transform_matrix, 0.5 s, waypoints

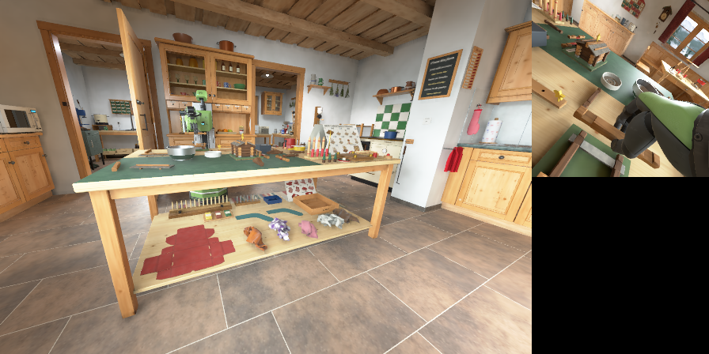R 695 -124 926, 0 3 -100, 100 3 0, 15, tips 16 31 124, 23 61 125, 7 61 125, -10 42 56. Base. Camera 2449 -165 988, -89 37 -27, 38 92 2
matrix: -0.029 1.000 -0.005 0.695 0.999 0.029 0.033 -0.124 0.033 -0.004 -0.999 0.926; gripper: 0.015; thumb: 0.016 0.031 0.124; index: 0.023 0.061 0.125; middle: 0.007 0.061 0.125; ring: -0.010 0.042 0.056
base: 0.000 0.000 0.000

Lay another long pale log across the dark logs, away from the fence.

matrix: -0.030 1.000 -0.006 0.696 0.999 0.030 0.033 -0.122 0.033 -0.005 -0.999 0.926; gripper: 0.000; thumb: 0.017 0.046 0.120; index: 0.022 0.054 0.123; middle: 0.006 0.054 0.122; ring: -0.010 0.041 0.057
base: -0.003 0.000 -0.023
